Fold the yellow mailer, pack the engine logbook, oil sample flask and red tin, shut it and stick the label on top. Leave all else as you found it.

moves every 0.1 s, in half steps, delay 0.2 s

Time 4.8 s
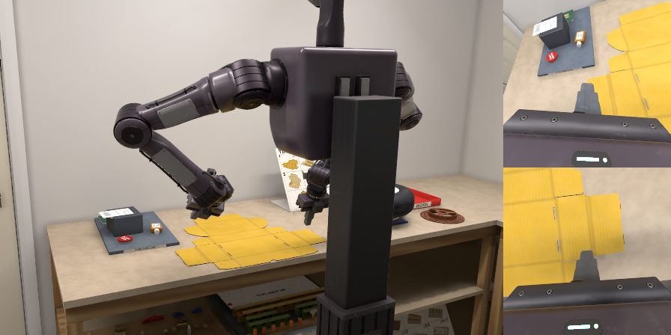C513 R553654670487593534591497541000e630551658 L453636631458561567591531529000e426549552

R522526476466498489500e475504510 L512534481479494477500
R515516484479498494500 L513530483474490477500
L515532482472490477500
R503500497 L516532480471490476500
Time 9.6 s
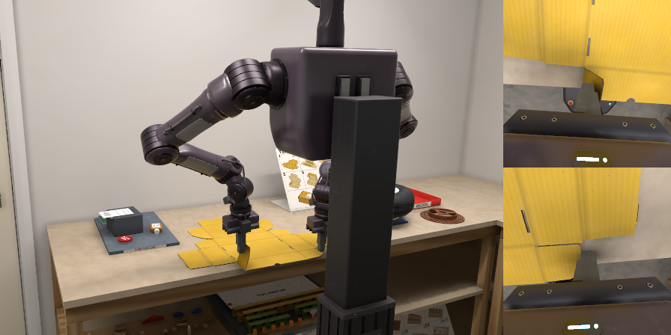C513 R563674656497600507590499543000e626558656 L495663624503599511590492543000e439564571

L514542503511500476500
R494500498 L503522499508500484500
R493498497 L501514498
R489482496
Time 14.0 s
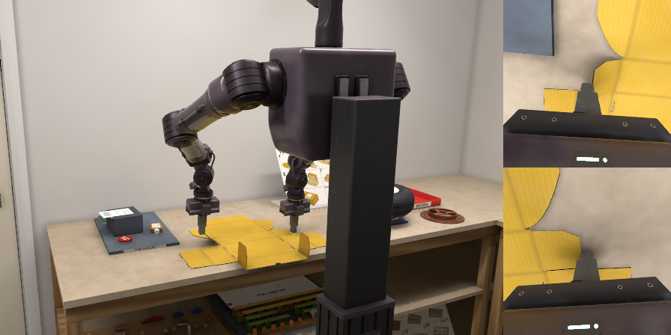C513 R544674704498600509591498541000e593559662 L458661665495600507591502542000e449557595

L576534531510498480500
L556548521512500475500
L533550510512500473500
L514540503511500476500
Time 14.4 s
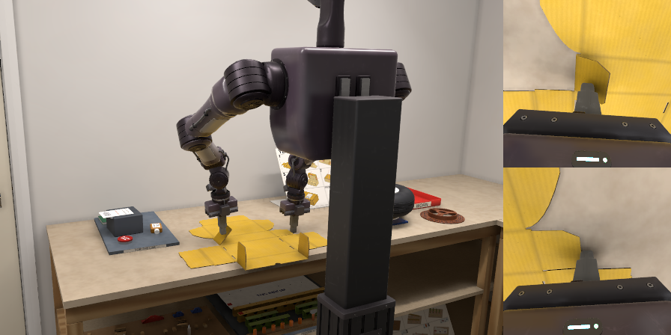C513 R543674703497600508591499541000e593559662 L477666674508599513590488541000e458561599

R494502493 L503522499508500486500
R490498492
R488482491497500501500
R484462492
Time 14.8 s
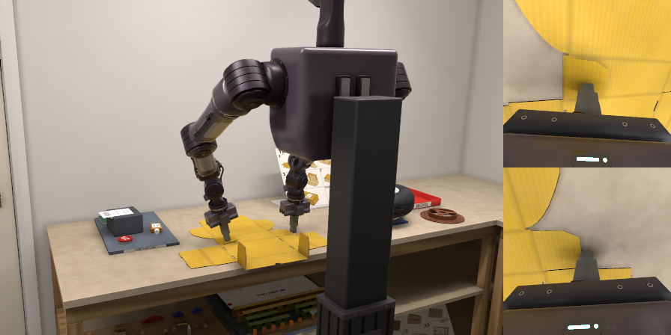C513 R543674703498600509591499541000e593559662 L480671675522596519588472539000e462565598

R473448487
R463444484e501472513
R445456475
R427476468499500504500
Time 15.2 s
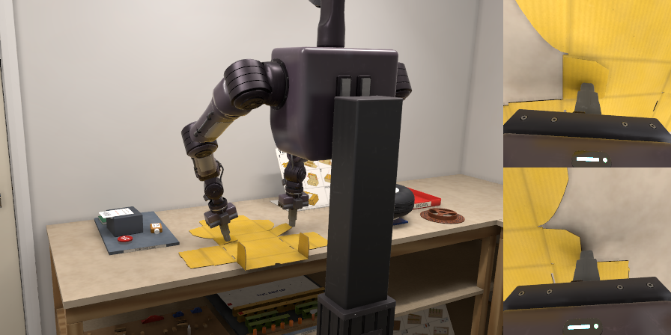C513 R541665702498600508591498541000e595556663 L480671675522596519588472539000e462565599

R405498457496498511500
R403520452492498516500
R425534467490500520500
R447548476489502524500
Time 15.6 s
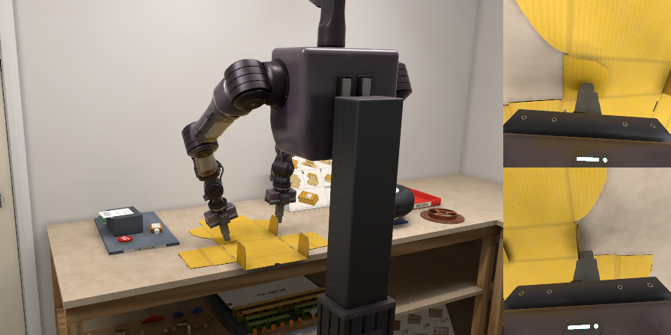C513 R525662695494600506591503542000e589555664 L480671675522596519588472539000e462565599

R472550485490502526500
R486542492490500526500
R496524499
R498514499498500506500
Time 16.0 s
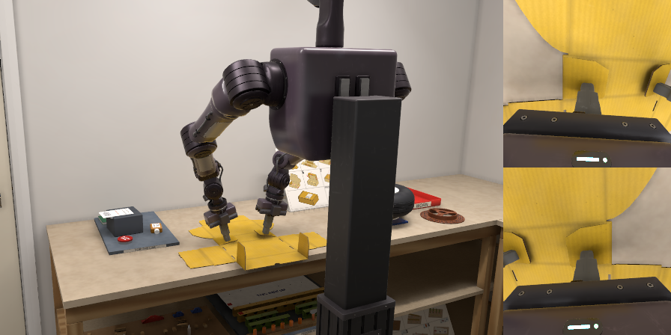C513 R515671690476597499589522540000e584562659 L480671675522596519587472539000e462565599

hold
hold
R502490501509486499500e511486511 L503488499503514503500
R503466503518472498500e530470522 L502464501507530505500
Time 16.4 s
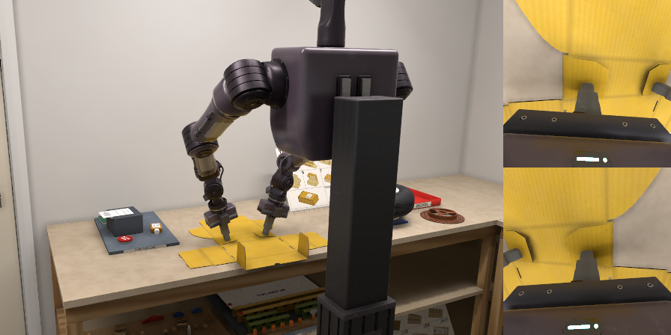C513 R515671690472596496588528539000e585563658 L480671675522596519588472539000e463565599

R506442502522468498500 L501440498511536506500
R511432489520468497500 L503432486511536506500e449462487
R513436477519468496500 L507436475511536506500
R512448468519468496540 L511448472511536506530
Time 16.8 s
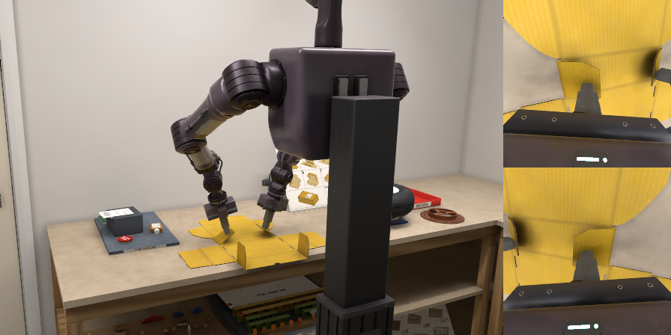C513 R515664691473596502578521559000e592558662 L480663676523595520595474518000e455562596

R507472453519470496540 L513476477509534505500
R501496441517470494540 L512502485507532505500
R497506435517468494540e493496502 L512512490507530505500
R498504433517468494540 L512512490509530505500
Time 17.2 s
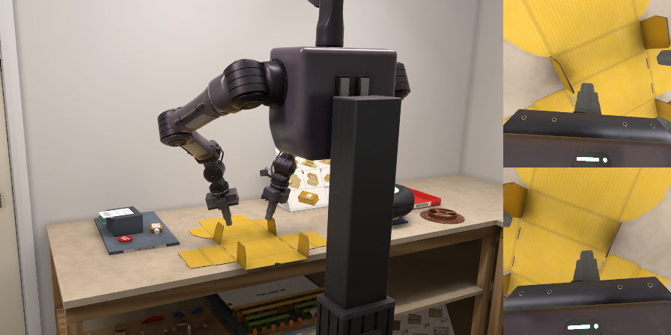C513 R517655683474596510562509578000e600551665 L482655670524595520597478491003e446556592

R501502430518470492540 L514512486509532505500
R502502428516470491500 L513512483509532505500
R499504429516468491500 L513510488511530506500
R498504431516468491500e468502499 L511512487509530505500
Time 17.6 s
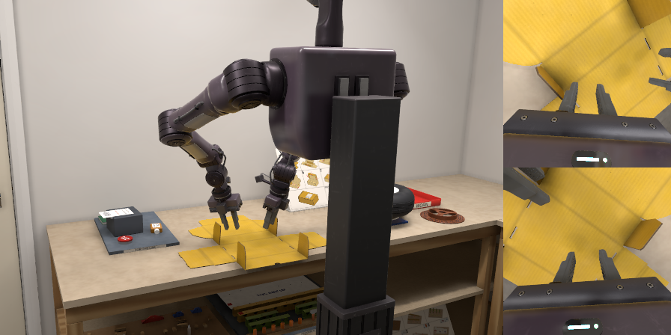C513 R517656668477596517542494591046e599551666 L485658668525595520593483466030e446555592

R500504432516470491500e460502498 L511512489509530505500
R500504434517470489500 L511514489509530505500
R500504432517470489500 L512514490509530505500
R501506430515470489500 L510516491509532505500
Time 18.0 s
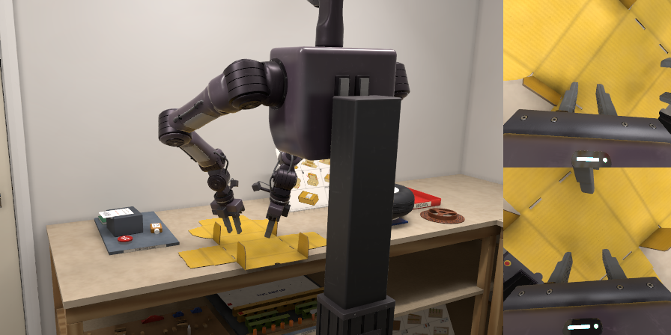C513 R517657653478595524518480596050e593552665 L487661666525594521583490445030e446555592

R503510430516470487500 L509516493511532506500e510496512
R504514433516470487500 L507518492511530506500
R505522436516470487500 L507518494509530505500
R507526436516470487500e444528466 L507518494509530505500
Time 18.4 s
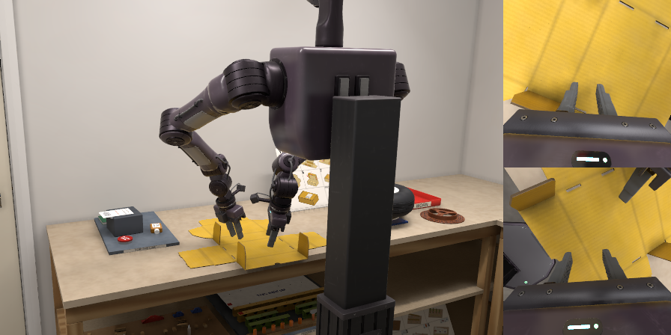C513 R517658638481593531493468594050e583556662 L489665665526594521567498426030e447555593

R510530440515470484500e444528462 L508518497511530506500
R508528445514474486500e453528461 L506518496509528505500
R505516464507484492500 L505520498506518502500
L504522500
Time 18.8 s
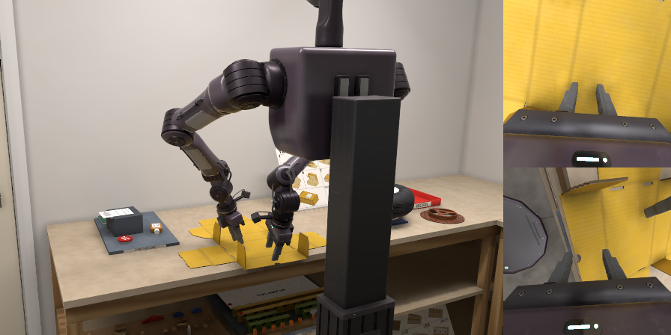C513 R518665625483591537468459585050e571562655 L490669664527594522548506412030e449556595

R504500500500500500500 L504514500
hold
hold
R501500503 L503508499
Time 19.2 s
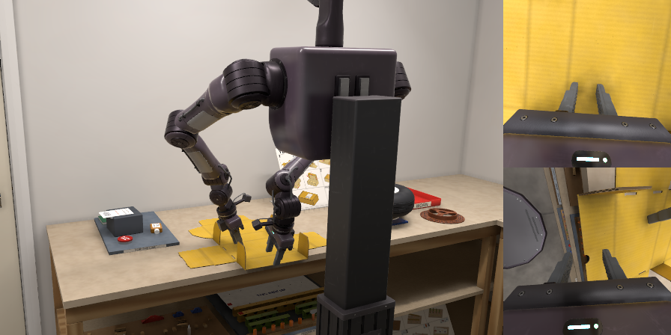C513 R519666621483591539463458583050e568564651 L491672664528593522543508410030e451557596

R500504504
R499520515
R494536526
R492538531
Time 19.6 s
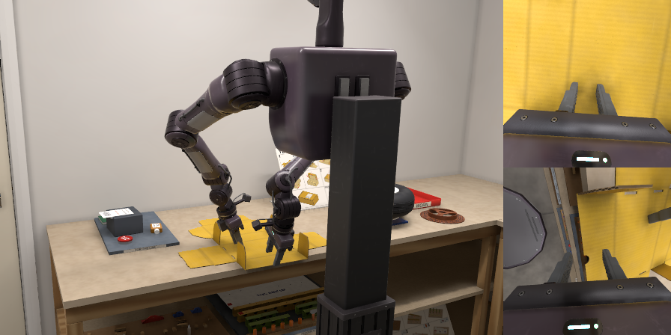C513 R518667622483591538463458583050e568564651 L491672664528593521543507410030e451557596

R492528527
R494512517
R496498509500500500484
R500478504
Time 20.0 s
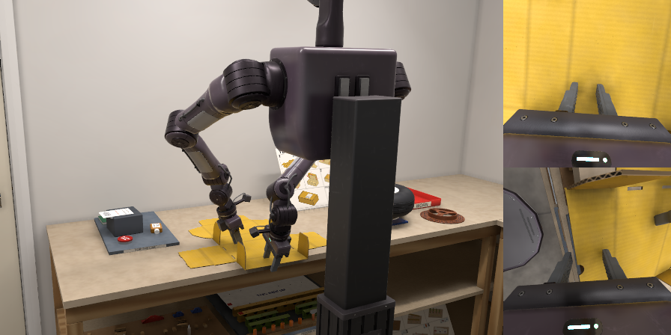C513 R516674628483591539463458583050e567564651 L491672664528594521543507410030e451557596

R501462503e503482516
R500456504494500498500
R496456509489500496500
R494462517481500493500
